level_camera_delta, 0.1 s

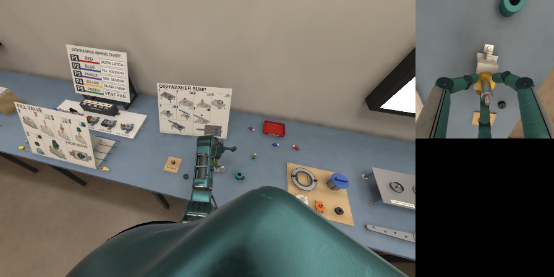R 28 786 417, -2 100 -4, -55 -5 -84, 29, tips 0 -22 152, 21 12 151, -19 11 151. Base. Head -49 54. Camera 1678, 0 81 58, 100 0 0

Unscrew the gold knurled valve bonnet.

R501501498501473501485t500531482i463479473m534480475 B500500500
